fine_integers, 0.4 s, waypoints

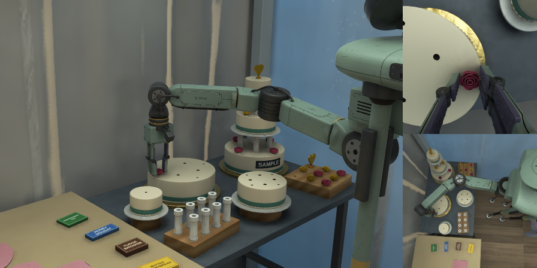R 781 340 113, 0 1 -100, 0 100 1, 32. Base. Camera -648 1083 727, 81 -51 -30, -53 -85 2
78085,34026,11278,7,-31404,-92,3188,0,0,0

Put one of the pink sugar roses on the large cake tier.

78093,34032,11167,5,-31400,-95,4794,0,-4,0
